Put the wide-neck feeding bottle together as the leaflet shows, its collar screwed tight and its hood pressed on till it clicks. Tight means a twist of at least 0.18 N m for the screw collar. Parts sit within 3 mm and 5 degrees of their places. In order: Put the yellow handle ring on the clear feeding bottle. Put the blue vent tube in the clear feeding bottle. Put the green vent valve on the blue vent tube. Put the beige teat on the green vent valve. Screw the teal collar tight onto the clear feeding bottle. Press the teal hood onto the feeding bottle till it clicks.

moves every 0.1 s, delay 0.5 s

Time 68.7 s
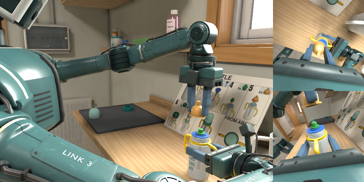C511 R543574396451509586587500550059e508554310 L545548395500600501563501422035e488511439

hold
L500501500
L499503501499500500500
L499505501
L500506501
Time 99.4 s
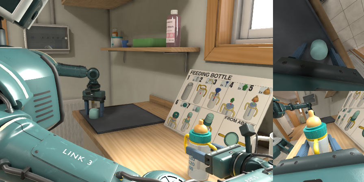C511 R543574396451509586587500550059e508553310 L445590523499600500406500535076e373523503

hold
hold
hold
hold
hold
hold
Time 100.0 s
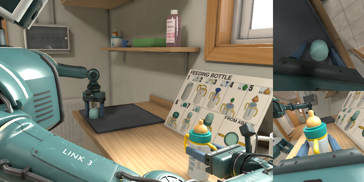C511 R543574396451509586587500550059e508553310 L445590523499600500406500535066e373523503

hold
L500492500
L501483498
L509476487500501500500e503504502
L519475474500502500500
L530477462500502500500
L536482454500503500500
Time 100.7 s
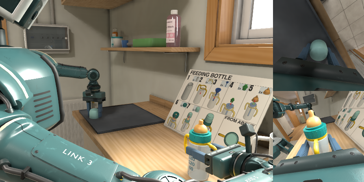C511 R543574396451509586587500550059e508553310 L445590523499600500406500535052e373523503

L538484450500503500500
L538485449500503500500
L538484449499503500500
L539484450499503500500
L538484451499503500500
